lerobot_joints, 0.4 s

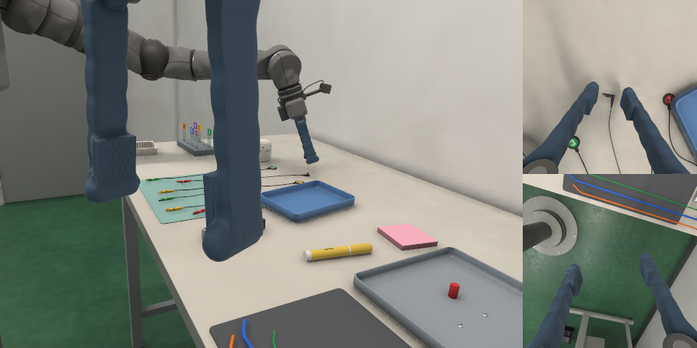R joints 105 81 -94 119 -125 123 -46, 399 -421 242, 0 0 -100, 67 -74 0, 85. L joints 62 35 -57 62 -146 85 -14, 740 330 58, 37 -6 -93, -17 -99 0, 34. Camera 411 -622 320, 19 93 -31, 98 -19 5
{"right_j1.pos": 105.3, "right_j2.pos": 81.4, "right_j3.pos": -93.9, "right_j4.pos": 119.2, "right_j5.pos": -125.1, "right_j6.pos": 122.8, "right_j7.pos": -46.4, "right_grip.pos": 69, "left_j1.pos": 62.2, "left_j2.pos": 35.4, "left_j3.pos": -56.6, "left_j4.pos": 62.4, "left_j5.pos": -145.8, "left_j6.pos": 85.0, "left_j7.pos": -14.2, "left_grip.pos": 27}

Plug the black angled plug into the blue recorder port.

{"right_j1.pos": 105.4, "right_j2.pos": 81.4, "right_j3.pos": -93.9, "right_j4.pos": 119.2, "right_j5.pos": -125.1, "right_j6.pos": 122.8, "right_j7.pos": -46.5, "right_grip.pos": 69, "left_j1.pos": 60.4, "left_j2.pos": 33.9, "left_j3.pos": -56.3, "left_j4.pos": 59.8, "left_j5.pos": -145.4, "left_j6.pos": 81.7, "left_j7.pos": -14.6, "left_grip.pos": 27}
